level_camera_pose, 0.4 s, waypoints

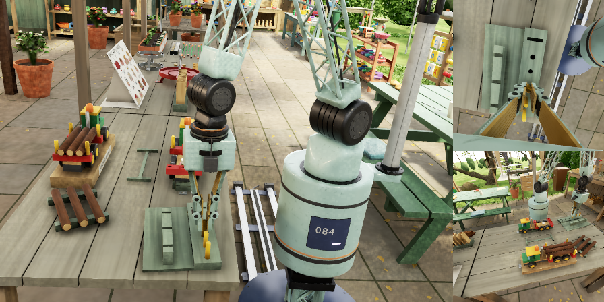R -13 598 918, 1 100 0, 99 -1 15, 10. Base. Camera 667, 3 40 92, 100 -7 0
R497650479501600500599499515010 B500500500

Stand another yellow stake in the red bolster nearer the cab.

R496641489500600500599500516000
